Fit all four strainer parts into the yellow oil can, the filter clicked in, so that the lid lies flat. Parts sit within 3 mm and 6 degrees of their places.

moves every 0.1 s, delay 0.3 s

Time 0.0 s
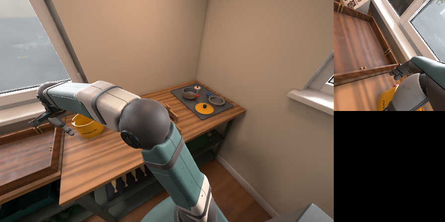C540 R385605346500600500412500547096t515488623i521606624m504606625e490545295 E472540

hold
E510501
E535502
E568505
E596507
E606507
E596507
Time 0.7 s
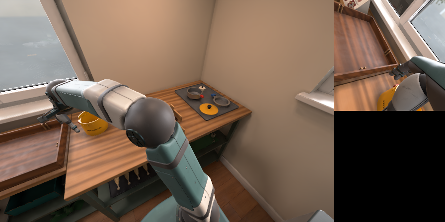C541 R393605354500600500415500553096t515488623i521606624m504606625e495545295 E476540

E567504
hold
hold
hold
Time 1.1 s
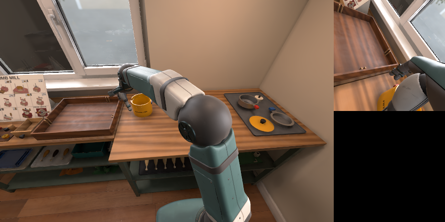C542 R452604387500600500443500582096t515488623i521606624m504606625e521545292 E499542

hold
hold
hold
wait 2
Ri501500500m501500500
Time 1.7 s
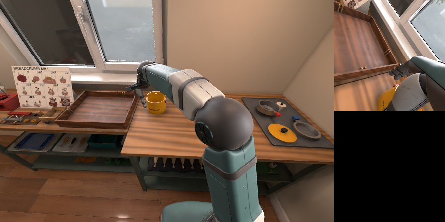C542 R465604390500600500451500587096t515488623i522605624m505606625e526544290 E504542

Ri502500500
Ri502500500m502500500
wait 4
R497502494502499501500t500503501i501496501m500497500
R493504487504498502500t500511501i500485501m500488500
R488507476507496504500t500511501i500486501m500488500
R483510467509494506500t500512500i500489500m500488500
R479512461511493507500t500511500i500490500m500488500
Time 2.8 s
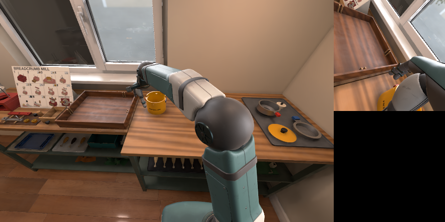C542 R465605390499600501450499587096t515488623i524604625m506606625e527544289 E504542

R479512462511493508500t500512500i500489500m500488500
R484509471508494506500t500503500i500501500m500497500
R489506480505496504500t500514499i500496499m500495499
R494503490t500503500i500497500m500495500
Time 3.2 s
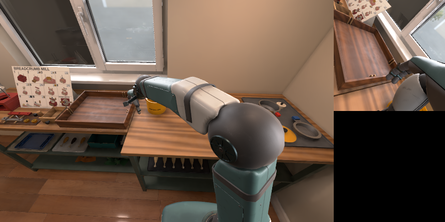C542 R458609378491599513444485581070t515503624i524587626m506590625e530540279 E504542

Rt500504500
Rt501513498i500493499m500493499
Rt502531493i499485498m500486497
Rt500497500i500501500m500501500
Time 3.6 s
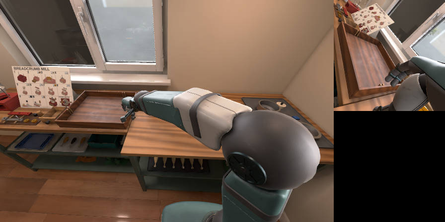C542 R453611370484597521441474576051t515515624i523581625m506582625e532538274 E504542

B500500497
B500500491
R500500500 B500500484
B500500477
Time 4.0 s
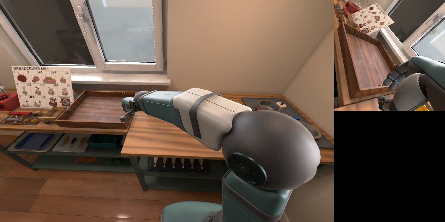C542 R453611370484597520441474576023t516533621i523571625m506571624e532538274 E504542

B500500471
R501500500 B500500465
B500500459
R501500501 B500500453
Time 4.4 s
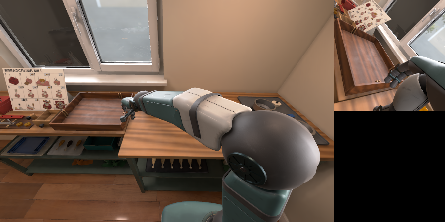C542 R453611370484597520441474576050t515515624i524579625m506579625e532538274 E504542

B500500447
B500500442
B500500437
B500500433
